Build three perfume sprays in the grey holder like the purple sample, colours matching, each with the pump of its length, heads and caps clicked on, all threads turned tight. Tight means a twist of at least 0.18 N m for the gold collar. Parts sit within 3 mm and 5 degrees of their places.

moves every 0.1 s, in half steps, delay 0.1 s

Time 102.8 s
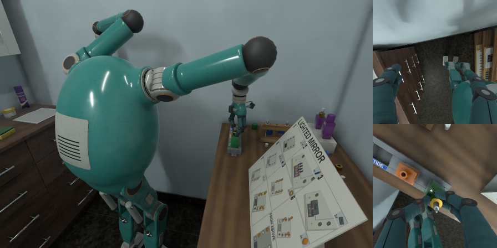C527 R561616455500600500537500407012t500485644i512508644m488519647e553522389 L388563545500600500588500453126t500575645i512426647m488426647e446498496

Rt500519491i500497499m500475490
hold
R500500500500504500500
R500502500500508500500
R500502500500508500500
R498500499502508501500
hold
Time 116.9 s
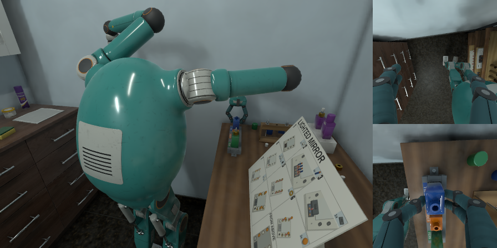C527 R571622496501600500597499478029t500477645i512523647m488523646e594548426 L411563524500600500591500459126t500575645i512426647m488426647e471498479

R500512500
R500510500
R500510500
R500510500
R500510500
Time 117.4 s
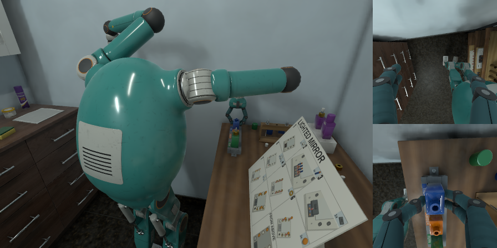C527 R571625496501600500597499478029t500477645i512523647m488523646e594549427 L411563524500600500591500459126t500575645i512426647m488426647e471498479

R500508500
R500506500
R500506500
R500506500
R501508498
R500500500
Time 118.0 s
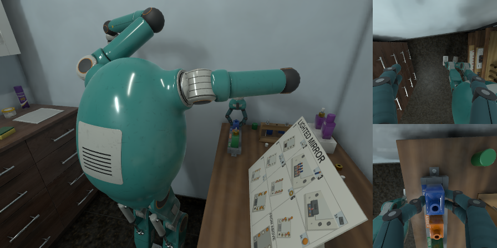C527 R571626496502600501597499477028t500477645i512523646m488523646e594551427 L410563523500600500591500459126t500575645i512426647m488426647e471498479

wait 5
Rt500507498i500494498m500494498
Rt500501500i500499500m500499500
Rt500498500i500502500m500501500
Rt500497500i500503500m500503500
Rt500496500i500504500m500504500
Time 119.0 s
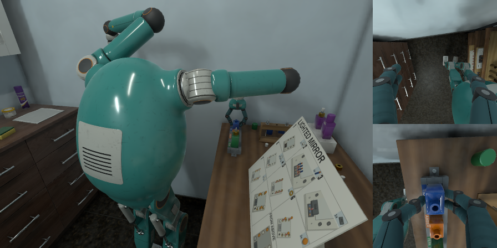C527 R571626496501600500597499477032t500475645i512525647m488524646e594550427 L411563524500600500591500459126t500575645i512426647m488426647e471498479

Rt500495500i500504500m500505500
hold
Ri500502500
hold
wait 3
R501484498
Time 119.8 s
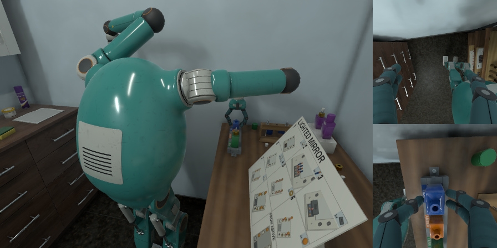C527 R571626496501600500597499478042t500470645i512529647m488529646e594551427 L411563524500600500591500459126t500575645i512426647m488426647e471498479

R501464498
R502438501
R507422498t500504500i500496500m500496500
R530416488499500498500i500495500m500495500
R557424475499500496500t500505500i500495500
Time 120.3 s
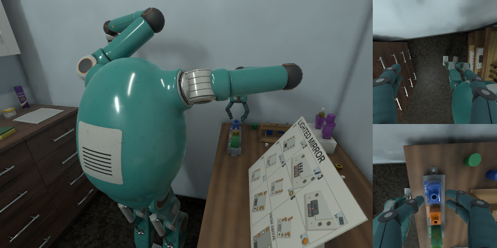C527 R571615496502600500597499477041t500470645i512529647m488529646e594545425 L410563524500600500591500459126t500575645i512426647m488426647e471498479

R581444465499500496500t500504500i500495500m500495500
R593464458499500496500t500502500i500499500m500499500
R598474455497500495500t500504499i500497499m500497499
R600474456498500493500t500502500i500498500m500498500
R600474456498500493500t500504499i500496499m500497499
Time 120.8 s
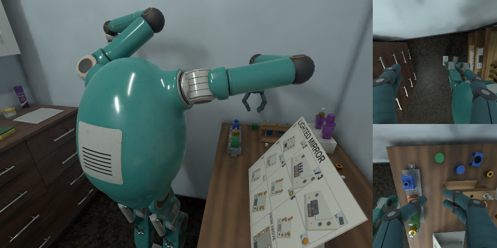C527 R592601486506600500597494477030t500476645i512523647m488523646e595537412 L411563524500600500591500459126t500575645i512426647m488426647e471498479

R600476456498500493500t500509497i500492498m500493498e496478463
R600478456498500493500t500501500i500499500m500499500
R596486457498500493500t500504499i500497499m500496499
R576516466t500495502i500504501m500503501
R553548476499500496500i500503501m500502501
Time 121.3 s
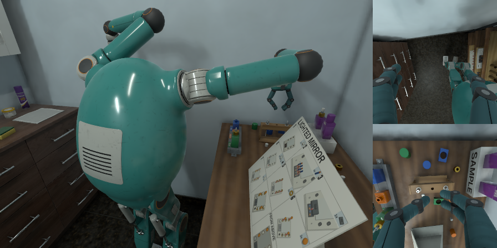C527 R619595473511599498597489478020t500481644i512518645m488519645e594533402 L410563524500600500591500459126t500575645i512426647m488426647e471498479

R526554489
R509542496
R500524500
hold
hold
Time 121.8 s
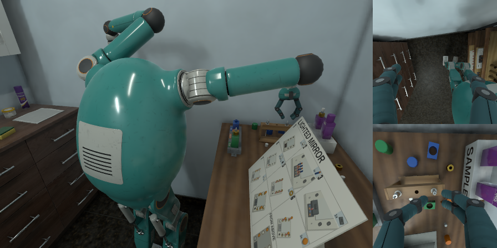C527 R626605470513599497597487478026t500478645i512521646m488521646e594536402 L411563524500600500591500459126t500575645i512426647m488426647e471498479

R500500500
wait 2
R500510500
R500520500
R500530500
R500532500
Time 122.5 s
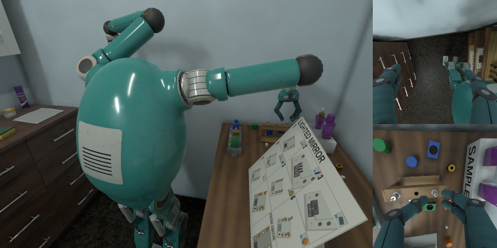C527 R626608470513599497597487478026t500478645i512521646m488521646e595536402 L411563524500600500591500459126t500575645i512426647m488426647e471498479

R500528500
R500520500
R500510500
hold
Rt500503500i500496500m500497500
Rt500504500m500496500
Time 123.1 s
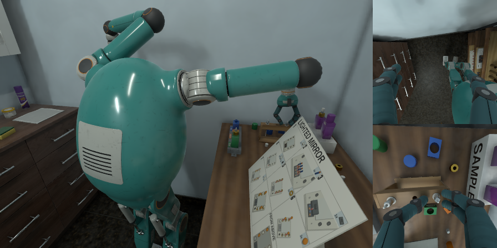C527 R626613470513599497597487478025t500478645i512521646m488521646e595538403 L410563524500600500591500459126t500575645i512426647m488426647e471498479

Ri500495500
Rt500504500i500495500m500496500
Rt500504500i500495500m500496500
R500500500i500495500m500496500
Rt500504500i500495500m500496500
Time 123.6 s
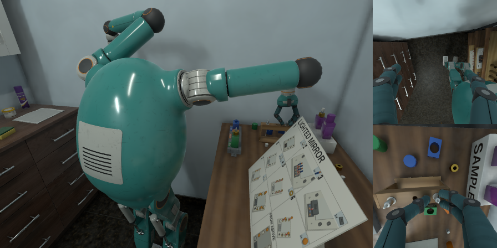C527 R626614470513599497597487478015t500483645i512515646m488516646e595538403 L410563524500600500591500459126t500575645i512426647m488426647e471498479

Rt500504500i500495500m500496500
Ri500495500m500496500
Rt500504500i500495500m500496500
Rt500504500i500495500m500496500
Rm500496500
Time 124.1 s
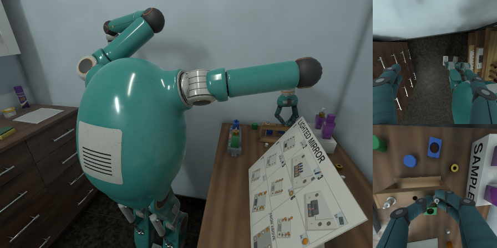C527 R626614470513599497597487478003t500488645i512508647m488510646e595538403 L411563524500600500591500459126t500575645i512426647m488426647e471498479

Rt500500499i500499500m500499500
Rt500503498i500497498m500497498
hold
Rt500504499i500496498m500497499
hold
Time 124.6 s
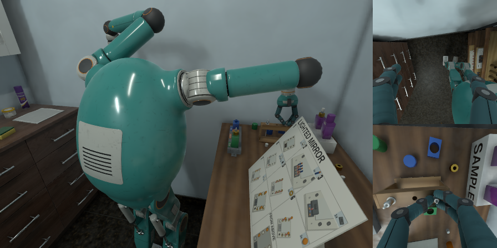C527 R626613470513599497597487478000t500490645i512505646m488509646e595538403 L411563524500600500591500459126t500575645i512426647m488426647e471498479

Rt500502500i500498500m500498500
Ri500499500
R500498500
R500482500t500503499m500497499
R500462500
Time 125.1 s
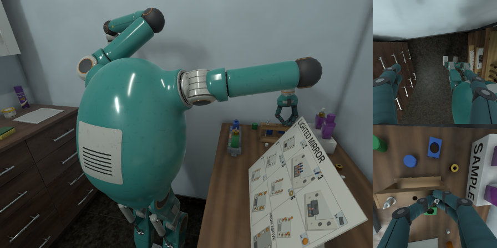C527 R626613470513599497597487478000t500490645i512504646m488509647e595538403 L411563524500600500591500459126t500575645i512426647m488426647e471498479

R500434500
R496414501
R479404502
R454410501
R422444505
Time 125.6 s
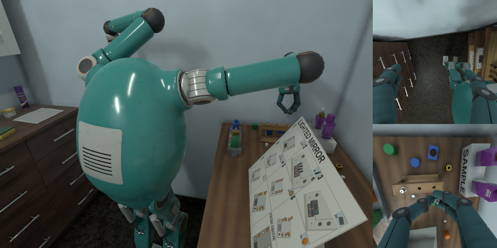C527 R624595470513599497597487478000t500491645i512504646m488509647e594533400 L411563524500600500591500459126t500575645i512426647m488426647e471498479

R396480506e494484492
R384502506i500498499e496488499
R382504506t500503499m500496499
R382508506
R381506508
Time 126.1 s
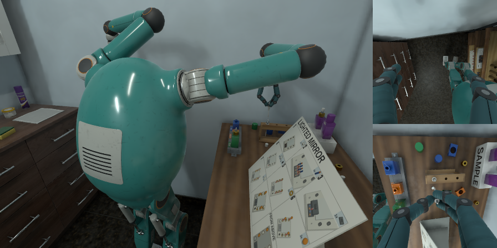C527 R597588472514599497596486478000t500491645i512504646m488509647e593529399 L410563524500600500591500459126t500575645i512426647m488426647e471498479

R382510506
R388516506i500499500m500497499
R411540506
R441562504
R470564502e504522522
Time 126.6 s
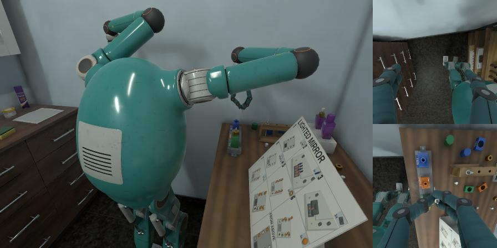C527 R568593474514599497596486478000t500491645i512504646m488509647e594533409 L410563524500600500591500459126t500575645i512426647m488426647e471498479

R490548499e502512509
R498524499
R500508500
hold
hold
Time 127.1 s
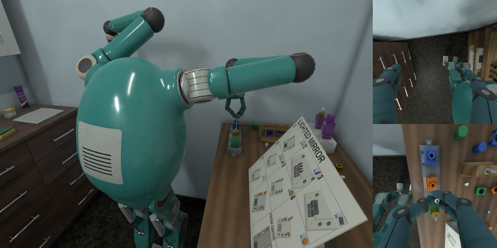C527 R564604474513599497597487478000t500491645i512504646m488509647e595536412 L411563524500600500591500459126t500575645i512426647m488426647e471497479

hold
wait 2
R502502501499500502500
R503504505499500504500
R502508507499500504500
R502510507498500506500
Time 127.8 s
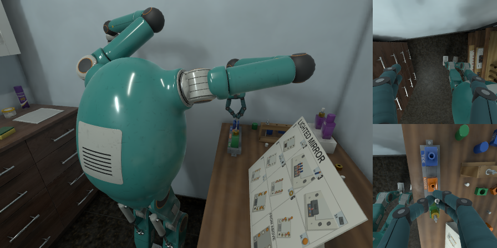C527 R564604475511599497597488478000t500491645i512504646m488509647e595536412 L411563524500600500591500459126t500575645i512426647m488426647e471497479

R501510504
R499510502
R500510500
R500510500
R500512500
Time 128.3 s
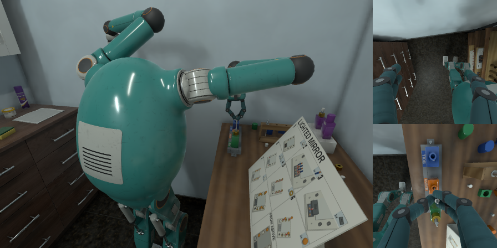C527 R565607476509600496597490478000t500491645i512504646m488509647e595538413 L411563524500600500591500459126t500575645i512426647m488426647e471497479

R500512500
R500512500
R500510500
R500510500
R500512500
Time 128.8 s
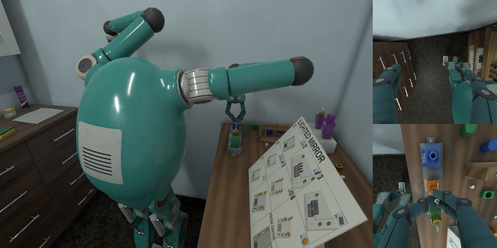C527 R565610476509600496597490478000t500491645i512504646m488509647e595539413 L411563524500600500591500459126t500575645i512426647m488426647e471497479

R500512500
R500512500
R500512500
R500512500
R500510500
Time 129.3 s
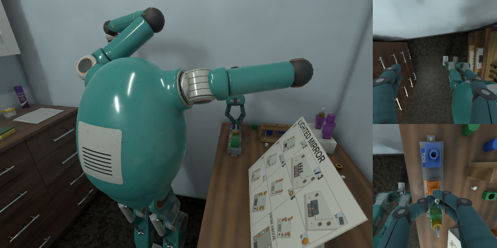C527 R565613476509600496597490478000t500491645i512504646m488509647e595541414 L411563524500600500591500459126t500575645i512426647m488426647e471497479

R500510500
R500512500
R500512500
R500510500
R500510500
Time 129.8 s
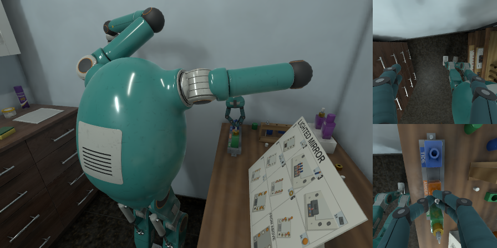C527 R565616476509600496597490478000t500491645i512504646m488509647e595542414 L411563524500600500591500459126t500575645i512426647m488426647e471498479

R500512500
R500512500
R500510500
R500508500
R500508500
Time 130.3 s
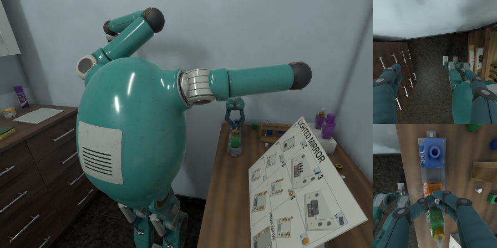C527 R565619476509600496597490478000t500491645i512504646m488509647e595543415 L411563524500600500591500459126t500575645i512426647m488426647e471497479

R500508500
R500508500
R500506500
R500500500
hold
Ri500498499
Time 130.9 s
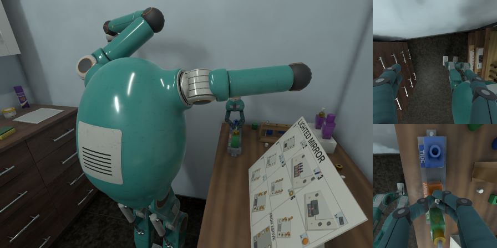C527 R565620476509600496597490478000t500491645i512504646m488509647e596544415 L410563524500600500591500459126t500575645i512426647m488426647e471497479

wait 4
Rt500501499i500501500m500498499
Rt500496500i500507500m500503499
Rt500492501i500512501m500507500
Rt500491501i500513501m500508500
Ri500512501m500507500
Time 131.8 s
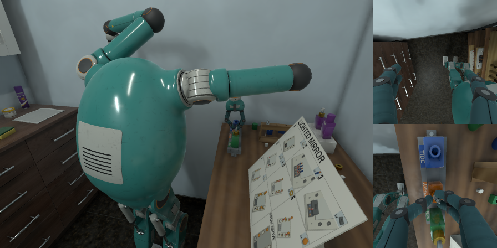C527 R565620476509600496597490478008t500486645i512510646m488513647e596544415 L411563524500600500591500459126t500575645i512426647m488426647e471498479

Rt500497500i500507500
Ri500502500m500501500
hold
Ri500499500
Ri500499500
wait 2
R500482500
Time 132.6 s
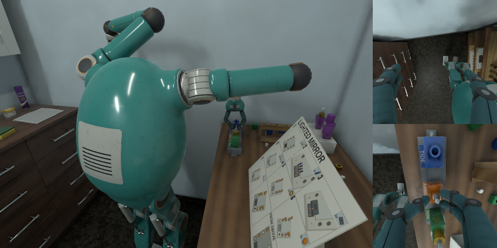C527 R565620476509600496597490478018t500482646i512517647m488517647e596544415 L411563524500600500591500459126t500575645i512426647m488426647e471497479

R500458500500498500500
R510432495500490500500
R525420484499478502500t500496500i500504500m500504500
R554444465497454503500t500492500i500508500m500508500
R581480450495432505500
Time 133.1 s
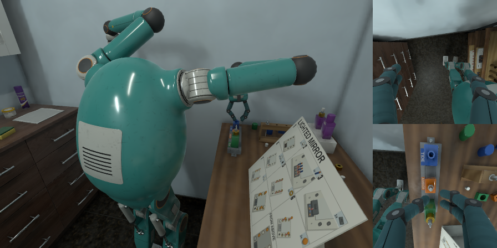C527 R568606474509600497599491490021t500480646i512519647m488518647e595538410 L410563524500600500591500459126t500575645i512426647m488426647e471497479

R595504444494420507500
R598510443495416505500
R596514440495414505500
R596514442495414505500
R596514442496414505500
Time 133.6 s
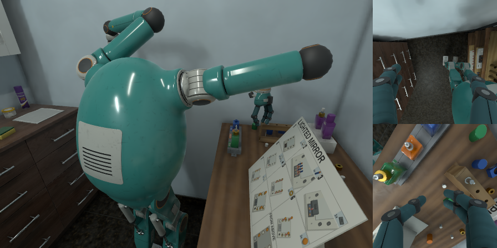C527 R593607458506600498580497559034t500474646i512525647m488525647e590528389 L410563524500600500591500459126t500575645i512426647m488426647e471497479

R596514442497414503500
R596514440497414503500
R596514440497414503500
R596514442497416503500
R593514443498416501500
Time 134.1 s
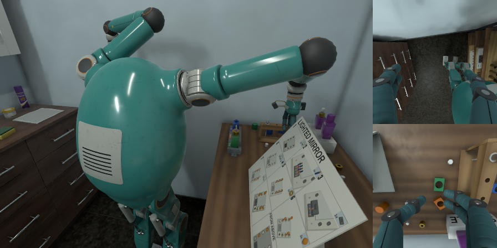C527 R618611442503600499516501599034t500474646i512525647m488525647e586523381 L410563524500600500591500459126t500575645i512426647m488426647e471497479

R591514445499418502500
R591512445499418502500
R591514445499418502500
R591514445498418501500
R591514445499420502500
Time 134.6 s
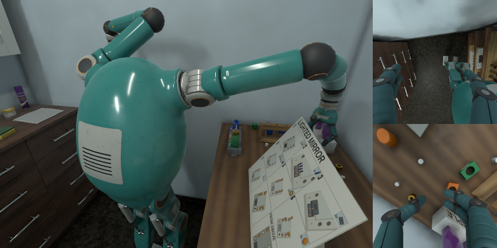C527 R643615426501600500445501583034t500474646i512525647m488525647e588526382 L410563524500600500591500459126t500575645i512426647m488426647e471497479

R586520448499424502500
R571544456500436500500
R552566469500452500500e520562545 Le499500502
R530566482498474499500
R514548496499490498500
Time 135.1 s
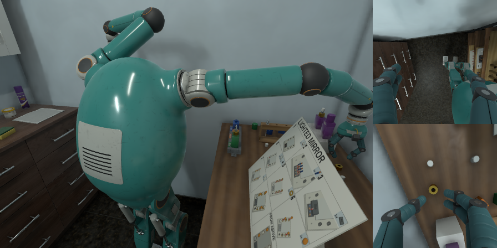C527 R661626415499600500409499541034t500474646i512525647m488525647e594540392 L411563523500600500591500459126t500575645i512426647m488426647e471497479

R501528498
hold
R500500500
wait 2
R500502500
R501506498
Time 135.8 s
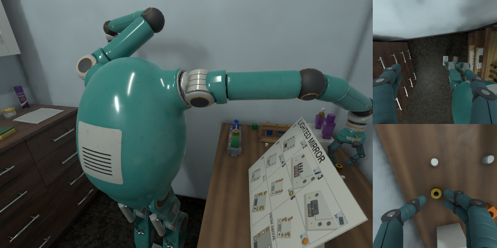C527 R661631414500600500408500539034t500474646i512525647m488525647e595545394 L411563524500600500591500459126t500575645i512426647m488426647e471498479

R499510498
R499510498
R499510498
R501510498
R501512498
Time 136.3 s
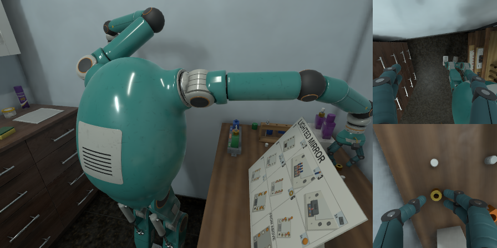C527 R661633414500600500408500539034t500474646i512525647m488525647e595546394 L411563524500600500591500459126t500575645i512426647m488426647e471498479

R500512500
R500510500
R500510500
R500510500
R500510500
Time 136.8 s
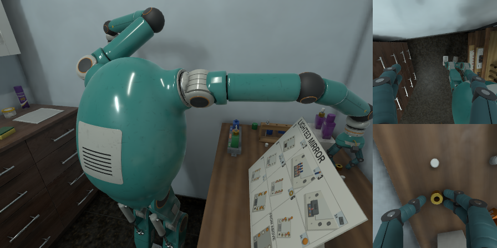C527 R661636414500600500408500539034t500474646i512525647m488525647e595548395 L411563524500600500591500459126t500575645i512426647m488426647e471498479

R500508500
R500506500
R500506500
R500506500
R500500500
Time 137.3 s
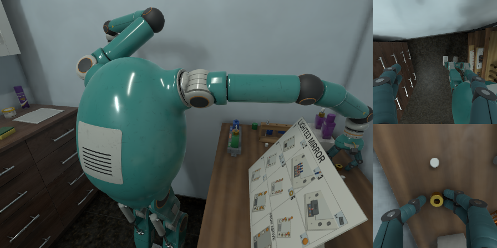C527 R661638414500600500408500539034t500474646i512525647m488525647e595550396 L410563524500600500591500459126t500575645i512426647m488426647e471498479

hold
hold
hold
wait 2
R499498502
R499496502t500505500i500496500m500496500
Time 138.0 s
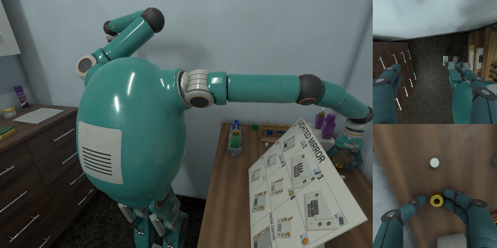C527 R661638414500600500408500539034t500474646i512525646m488525647e595549396 L411563524500600500591500459126t500575645i512426647m488426647e471498479

Ri500490500m500490500
Rt500505500i500494500m500495500
Rt500505500i500495500m500495500
Rt500505500i500496500m500496500
Rt500504499i500497499m500497499
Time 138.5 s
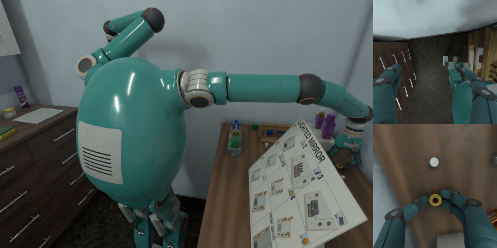C527 R661638414500600500408500539021t500480646i512518647m488518647e595549395 L411563524500600500591500459126t500575645i512426647m488426647e471498479

Rt500507497i500493498m500493498
Rt500512494i500490496m500490496
Rt500512495
Rt500512496i500490497m500490497
hold
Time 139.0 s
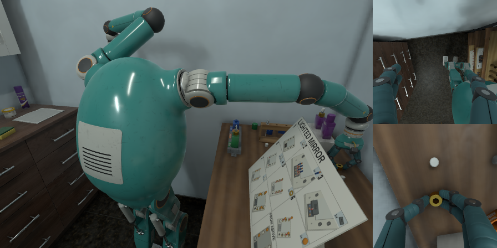C527 R661638414500600500408500539016t500483645i512516646m488516646e595549395 L411563524500600500591500459126t500575645i512426647m488426647e471498479

hold
R498482499i500491497
R495460503500498500500
R480438513500486500500
R457428527500472500500
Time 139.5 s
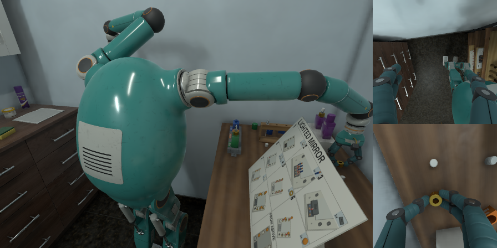C527 R660632414500600500407500538016t500482645i512516646m488516646e594546394 L411563524500600500591500459126t500575645i512426647m488426647e471498479

R430440542500456500500
R409460555501444502500
R399472561501438502500
R398472565499436502500
R396472564499434502500
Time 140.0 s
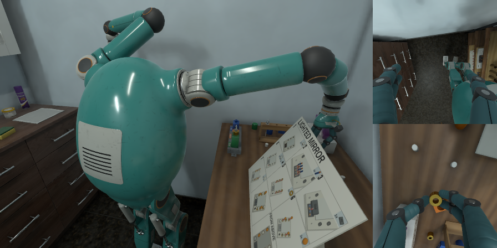C527 R639619428501600500400501492016t500482645i512516646m488516646e589529383 L411563524500600500591500459126t500575645i512426647m488426647e471498479

R397474562499436502500
R397474562501436502500
R397474562501436502500
R399474563499436502500
R399474563499436502500
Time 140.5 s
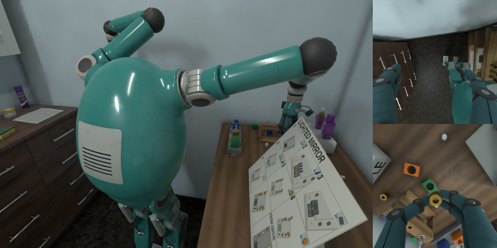C527 R612612445501600500422501437016t500482645i512516646m488516646e586523381 L411563524500600500591500459126t500575645i512426647m488426647e471498479

R399474563499436502500
R399474561499436502500
R399474561499436502500
R399474563501436502500e520522555
R399474563501436502500e520524570
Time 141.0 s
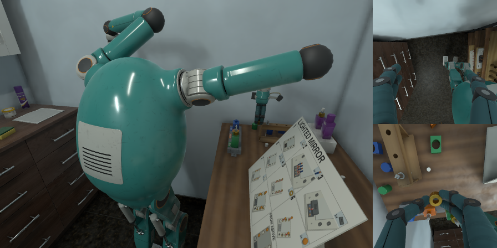C527 R585604462500600500472500404016t500482645i512516646m488516646e590528388 L411563524500600500591500459126t500575645i512426647m488426647e471498479

R401480561500438500500
R417512549500448500500
R440546537499462502500
R468556518499480502500
R490546505
